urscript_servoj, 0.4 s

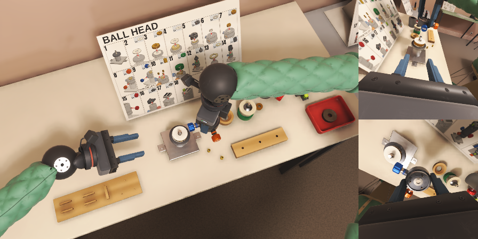R joints 96 40 -80 124 102 -98 35, 590 -70 137, -2 1 -100, 77 -64 -2, 61. L joints 92 73 -96 132 142 -30 120, 578 148 108, 9 -93 -35, -100 -9 0, 45. Torso joints 467. Camera 295 99 950, 36 -10 -93, -26 -97 0
servoj([1.6704, 0.6945, -1.3964, 2.1577, 1.7779, -1.7150, 0.6135]) # right
rq_move(113) # right
servoj([1.6040, 1.2744, -1.6802, 2.3028, 2.4746, -0.5226, 2.0920]) # left
rq_move(150) # left
set_torso([0.467])

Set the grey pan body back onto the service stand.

servoj([1.6909, 0.5538, -1.4085, 2.1032, 1.7768, -1.7035, 0.6995]) # right
rq_move(127) # right
servoj([1.6106, 1.2739, -1.6799, 2.3042, 2.4723, -0.5237, 2.1010]) # left
set_torso([0.463])
